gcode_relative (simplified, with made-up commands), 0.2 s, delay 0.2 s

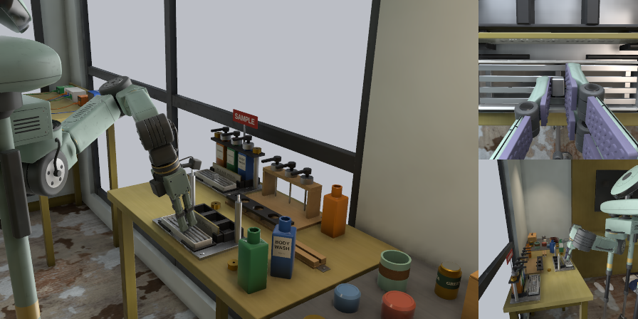R 465 -241 39, 28 -8 -96, -26 -96 0, 13. Camera -271 -987 545, 75 59 -32, 62 -78 2

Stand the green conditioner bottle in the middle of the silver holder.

G91 G1 X0.0 Y-0.2 Z3.9 A0.0 B0.0 C0.0 S26.5
